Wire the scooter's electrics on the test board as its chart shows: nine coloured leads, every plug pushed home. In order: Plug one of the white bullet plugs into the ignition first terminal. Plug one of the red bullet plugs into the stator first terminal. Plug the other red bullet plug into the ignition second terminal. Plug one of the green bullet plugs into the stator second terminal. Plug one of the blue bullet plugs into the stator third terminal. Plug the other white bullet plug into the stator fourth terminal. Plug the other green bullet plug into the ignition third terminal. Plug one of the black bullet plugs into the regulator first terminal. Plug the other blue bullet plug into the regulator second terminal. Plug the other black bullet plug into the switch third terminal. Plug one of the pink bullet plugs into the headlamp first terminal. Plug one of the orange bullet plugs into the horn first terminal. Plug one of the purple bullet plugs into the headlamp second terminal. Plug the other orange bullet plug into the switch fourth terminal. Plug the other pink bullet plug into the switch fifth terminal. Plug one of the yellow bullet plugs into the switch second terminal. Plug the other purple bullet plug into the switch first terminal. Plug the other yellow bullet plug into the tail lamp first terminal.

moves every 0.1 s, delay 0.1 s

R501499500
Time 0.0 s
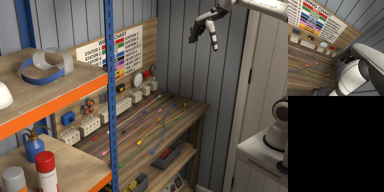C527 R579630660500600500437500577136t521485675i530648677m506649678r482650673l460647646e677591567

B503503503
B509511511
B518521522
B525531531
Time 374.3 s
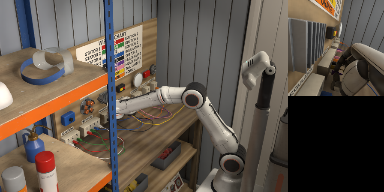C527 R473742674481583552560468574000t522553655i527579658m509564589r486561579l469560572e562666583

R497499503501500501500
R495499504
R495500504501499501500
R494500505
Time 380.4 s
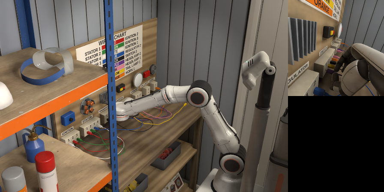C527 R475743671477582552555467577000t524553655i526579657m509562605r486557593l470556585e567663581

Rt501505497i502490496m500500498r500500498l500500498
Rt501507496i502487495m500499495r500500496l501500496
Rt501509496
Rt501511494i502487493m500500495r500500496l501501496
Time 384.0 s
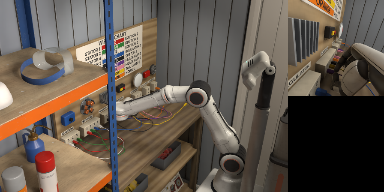C527 R474743672476582552555467577000t524553654i526578658m509564589r485560579l469559572e566663581

Rt500496500i500503500
Rt500493500i499509499m500498506r500500504l501498503
R501499500t500495500m500497510r500498505l501496505
Rt500497500i499505499m500497511r500498510l501497508
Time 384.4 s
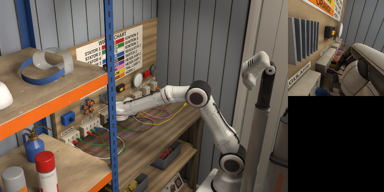C527 R474743672476582552555467577006t524547654i526585657m509563592r485560581l469558574e566663581

Rm499500509l500499504
Rm499501507l501500502
Rm500500503r500500503l501500502
Rm500501503r500500503
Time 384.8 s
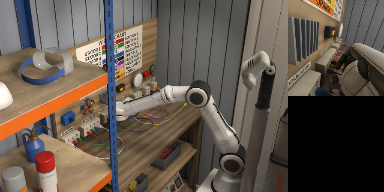C527 R474743672476582552555467577008t524545654i525588656m509561603r486558590l469556580e566663581

Rr500500503l500500502
Rl500500503
R506495497t500502500i500499500r500499501
R514488492t501506498i501494498m500500498r500500498l501500500
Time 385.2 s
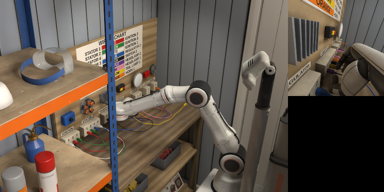C527 R474743672476582552555467577009t524545654i525588656m509562605r486558593l469556583e566663581

R525482491499504501500t500502499i500498499m500499500r500500501l501500501
R536479497497512501500t501506498i501493497m500500497r500500498l501500498
R546480507495519502500t500499501i500500501m500500501r500500501l500500501
R552484516494523503500t501503499i501496499m500500498r500500498l500500498
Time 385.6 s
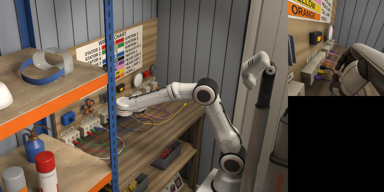C527 R486735670481583552564470571001t525550653i526583655m509561603r486557592l470556583e573659579

R556489524494524503500t499497502i499503502m500500503r500500502l500500502
R555493528495524503500
R555496531496525503500
R554499532496524503500
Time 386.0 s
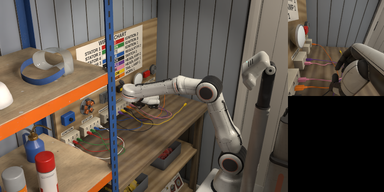C527 R510731680493586550586480547004t524548654i525585656m509561605r486557594l469555584e578658582

R553502533496524504500t500499500
R553505534497524504500
R553508535498524504500
R553510535499524505500
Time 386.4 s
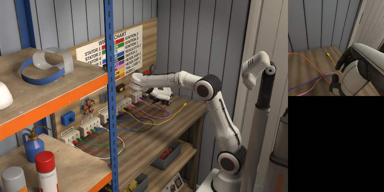C527 R533732695504589545598488515005t524547655i525586657m509561606r486557594l469555585e578660591

R552512534499524505500
R548516532500523505500
R543519530501521505500
R537521526501519504500
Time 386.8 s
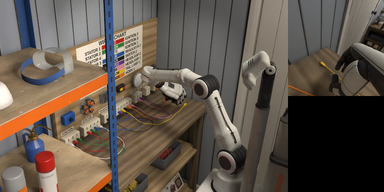C527 R555739710512590541598496480005t524547655i525586657m509561606r486557594l469555585e578665604

R527519519501513503500
R518519513501507501500
R509513508
R503506503500500500500
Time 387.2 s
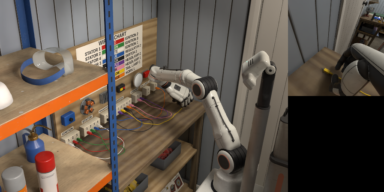C527 R566748718515591539593500463005t524547655i525586657m509561606r486557594l469555585e579671615

hold
hold
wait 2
R500499498
hold
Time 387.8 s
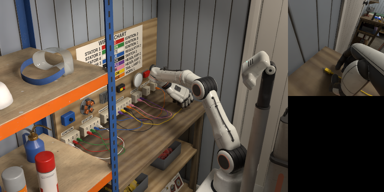C527 R566749719515591539593500464005t524547655i525586657m509561606r486557594l469555585e579672616

R500499499
hold
hold
R504500504
R508500509500499500500
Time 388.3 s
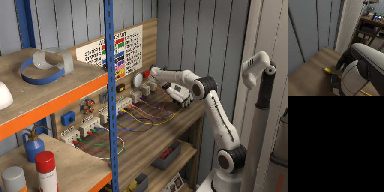C527 R566749719515591539593500464005t524547655i525586657m509561606r486557594l469555585e579672616

R510502510
R510504509501499500500
R508507507501498500500
R505509504
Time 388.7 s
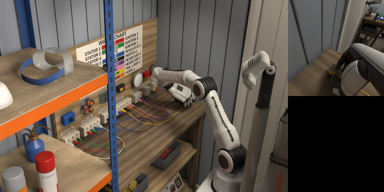C527 R570750723515591540594500465005t524547655i525586657m509561606r486557594l469555585e580673618

R503509502
R501507501
R501504499
R501502498
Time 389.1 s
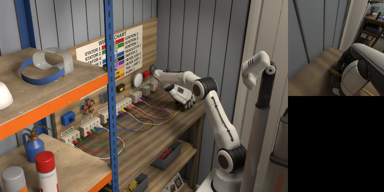C527 R571754725514591540594500466005t524547655i525586657m509561606r486557594l469555585e580674619

R500501499
hold
hold
hold
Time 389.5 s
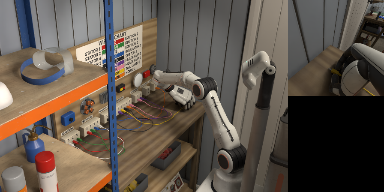C527 R571755724514591540594500466005t524547655i525586657m509561606r486557594l469555585e580674619

Rt500503500i500497500
R501499499t500505500i500495500
Rt500505500
Rt500504500i501495500
Rt500500499i500498499
Rt501503498i501495497m500500497r500500497l501500497
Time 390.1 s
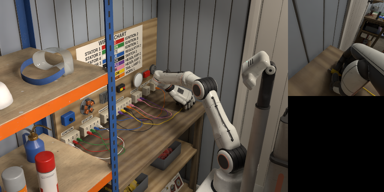C527 R571755724514591540594500466000t524551655i525582657m509561606r486557594l469555585e580674619

Rt501507496i501492495m500499495r500500496l501501496
Rt502508496i502492495r500500496
Rt502509496i502492496m500500495r500500496l501501496
Rm500500495r500500496
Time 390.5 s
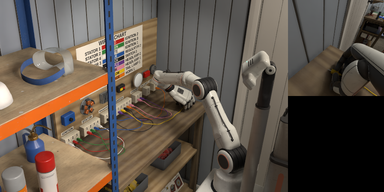C527 R571755724514591540594500466000t524552654i526580656m509561601r486557590l470556581e580674619

Rr500501496l501501497
Rm500500496r500501496l500501497
Rt501508497m500500496r500501496l500501497
R500497499t501510496i501489495m500500496r500501496l500501497
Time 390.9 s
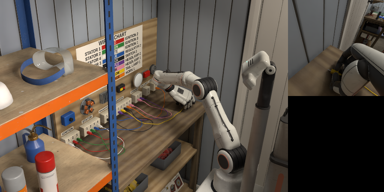C527 R571755724514591540594500466000t524552653i527580656m509561596r486558586l470557577e580674619

R498487500500498500500t503517492i503483491m500501497l500501497
R495477500500495501500t503519490i503481489m500501497r499501497
R490474501501489502500t503520490i502480488m500502498r499502498l500501498
R485478502501482503500t503520490m500502498r499502498
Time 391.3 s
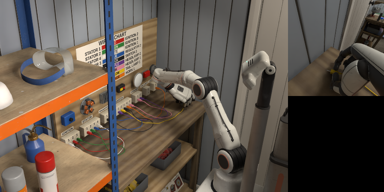C527 R569750725512591540595501470000t524553653i532579656m509562591r486559582l469559574e581672617

R479482503501476503500t504520490
R476484504501473504500m500501499r500501499
R474488505500473505500
R473489505500472505500
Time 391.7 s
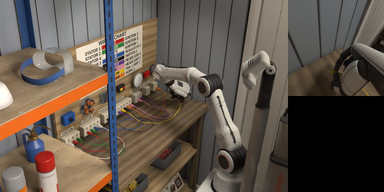C527 R560742726495591542600505502000t523553654i528580657m509564589r485560580l469560572e585665608

R473491505500472505500
R472492506500472505500
R473494507499473505500
R471495508498472505500
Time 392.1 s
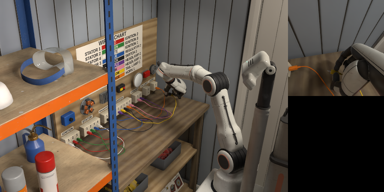C527 R546739729473590534590511542000t523553654i528580657m509564589r486561580l469560572e589660602

R471497508498473504500
R472499509498474504500t507520490
R473501510499477504500
R476504511499481504500
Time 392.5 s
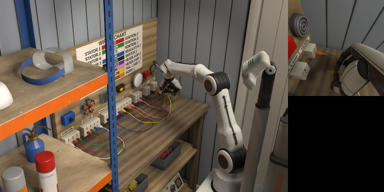C527 R532738731458590516566518573000t523553654i528580657m509564589r486561580l469560572e590661603

R479509511499488503500
R483510510500494502500
R490506505
R497501501
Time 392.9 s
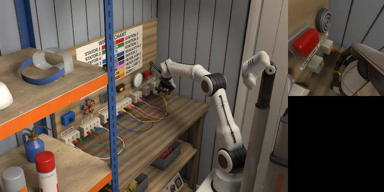C527 R522742735454589505549521584000t524553654i528580657m509564589r486561580l469560572e588665610

hold
hold
R500499500500502500500
R498499502500506499500
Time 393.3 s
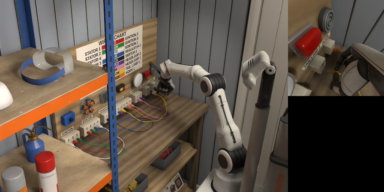C527 R521742736453588506549521585000t524553654i528580657m509564589r486561580l469560572e587665610

R496500503499508499500
R495500503499507499500
R495499502499505499500
R495499502500503499500
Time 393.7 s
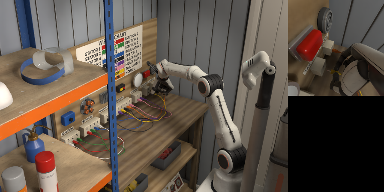C527 R520743737455589509557521579000t524553654i528580657m509564589r486561580l469560572e585667612

R496499502
R498499502
R498499501500500500500
R497499501
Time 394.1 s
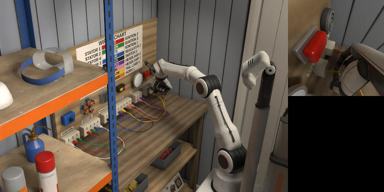C527 R518743738456589510560521578000t524553654i528580657m509564589r486561580l469560572e583669614

R497499501t507520490i502480487
R497498501
R499498500
Ri504481488
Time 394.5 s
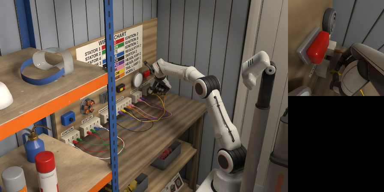C527 R517743739456589510560521578000t525552654i526580657m509564589r486561580l469560572e582670615

hold
hold
hold
R499499501
R497499502
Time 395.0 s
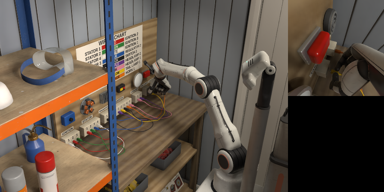C527 R517743739456589510559521578000t525553654i526580657m509564589r486561580l469560572e582670615

R496500503
R496500503
R495499503
R494499504
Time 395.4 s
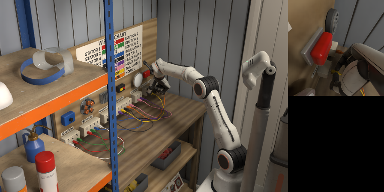C527 R516743740456589510560521578000t524553654i526580657m509564589r486561580l469560572e581671616

R494499504
R494500503
hold
Rt503521490i504480488
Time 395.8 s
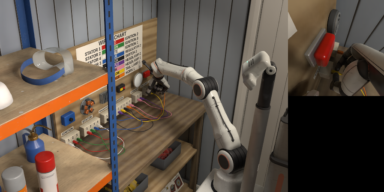C527 R515743741456589510560521577000t524552654i526580657m509564589r486561580l469560572e580673617

hold
hold
hold
R498500500
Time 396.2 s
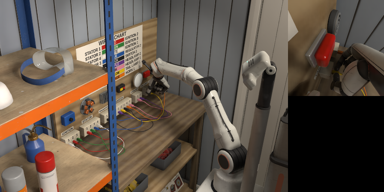C527 R514743741456589510560521577000t522553654i527580657m509564589r486561580l469560572e580673617

R499500499
R501500498
R502500498
R502500498
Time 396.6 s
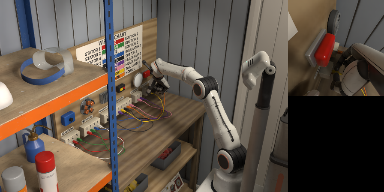C527 R515743741456589510560521578000t522553654i527580657m509564589r486561580l469560572e580672617

Rt506520489
hold
hold
Rt503510495i501489494
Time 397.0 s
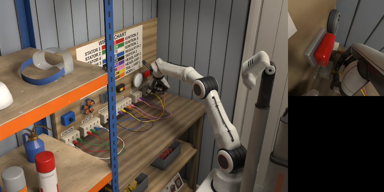C527 R515743741456589510560521578000t523553654i527580657m509564589r486561580l469560572e580672617

Rt499500500i500499500
Rt500499500i500501500
Rt500498500i500502500
Rt500498500i500502500
Rt500498500i500503500
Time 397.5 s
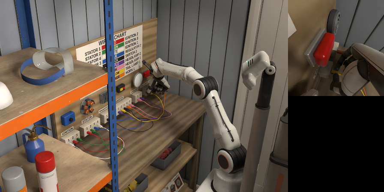C527 R515743741456589510560521578001t523551654i527582657m509564589r486561580l469560572e581672617

Rt500494500i499506499m500498506r500499502l501497503
Rt501494500i498505499m500499508r500497509l500498504
Rt501497500m500499508r500499507l501497508
Rm500500509r500499504l500500505
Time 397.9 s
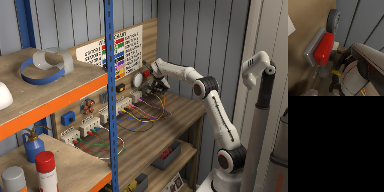C527 R515743741456589510560521578009t524545654i526587656m509563596r486558585l469557576e581672617

Rm500499508r500500503l501499503
Rl501500502
Rr500500503l501500502
Rm500500501r500500503l500500502
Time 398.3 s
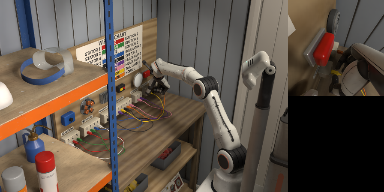C527 R515743741456589510560521578008t524545654i525588656m509562604r486558589l470556581e581672617

Rr500500503l500500503
R504495495t500494500i499506500
R511487489t499488502i498511500r500499502
R516480478500497501500t498484506i497515506l501499501
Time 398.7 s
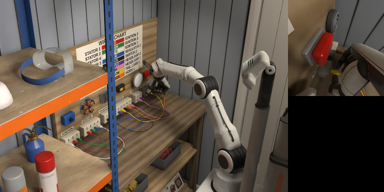C527 R516742740456589510560521578012t524543654i525591656m509562605r486558592l469556584e581671616

R515478466499492502500t496484514i498513513r500499501
R510479455499488503500t495490514i498508512
R504481446499486504500t496495509i499505508
R498485440499485504500i499503503
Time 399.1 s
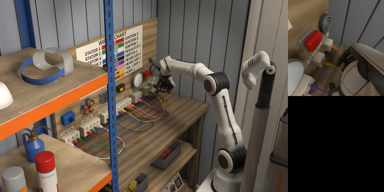C527 R521733724452587504548523585038t519525669i522607669m509562605r486557594l470555585e590661603

R493488439498484504500t501499500
R491490441497484504500t502499500
R490490441497485504500t503499500
R488490440497484504500
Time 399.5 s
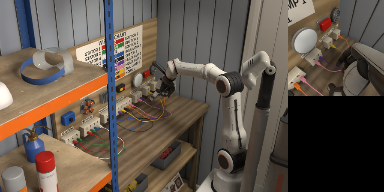C527 R518728697447584491526526593040t520524670i521609671m509562605r486557594l470555585e600652584

R488491441496484504500
R488491441496484504500
R487490442496484504500
R488488447496484503500
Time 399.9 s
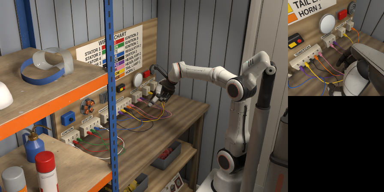C527 R513724670446581477504530595041t522524671i521609671m509562605r486557594l470555585e608650569

R491488455496485503500
R493487464496488503500
R495485474497491502500
R497487485498494501500
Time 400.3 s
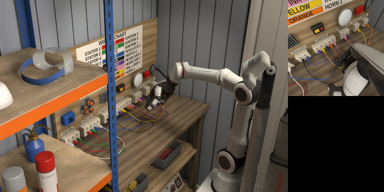C527 R510718651448578464485533593041t522523671i521609671m509562605r486557594l470555585e614650561

hold
R500498499
hold
hold
